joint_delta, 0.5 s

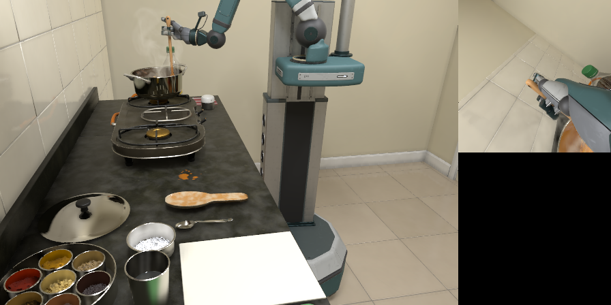R joints 105 28 130 -71 99, -60 -581 1198, 37 -92 14, -92 -39 -10, 0, tips 59 98 78, 23 46 56, 5 45 53. Torso joints 716. Base. Camera 1446 -395 1343, -91 6 -41, 7 100 0

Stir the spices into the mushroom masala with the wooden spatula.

R501500500501498500t506497501i500502499m500503498 B500500500
